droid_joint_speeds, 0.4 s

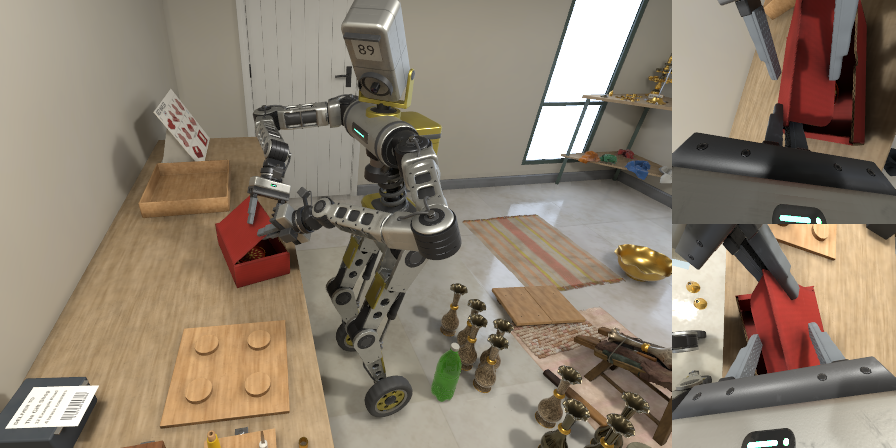R joints 82 21 -90 110 -119 59 -6, 427 82 138, 33 50 -80, 91 7 42, 66. L joints 72 72 -95 133 -159 30 -8, 437 145 140, 68 -53 -50, -60 -2 -80, 5. Torso joints 445. Base. Camera 556 1011 706, -30 -80 -53, -94 33 3

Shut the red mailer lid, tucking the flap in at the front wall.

[-0.05, 0.00, -0.04, 0.01, -0.08, -0.03, 0.03, 0.40, -1.11, -0.05, 1.00, 0.03, -0.26, 0.04, -0.23, 1.00, 0.001, 0.000, 0.000, 0.000]
